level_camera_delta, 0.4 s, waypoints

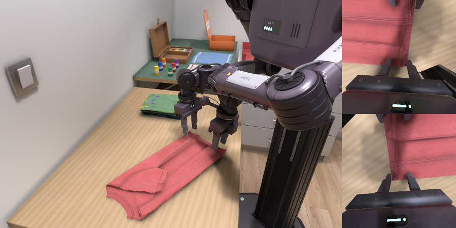R 69 548 816, 9 99 -8, -71 1 -71, 44. L 168 548 715, -8 99 9, 70 -1 71, 44. Base. Camera 595, -1 51 86, 100 1 0

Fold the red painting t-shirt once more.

R496503496499500501500 L496504497499500501500 B500500500
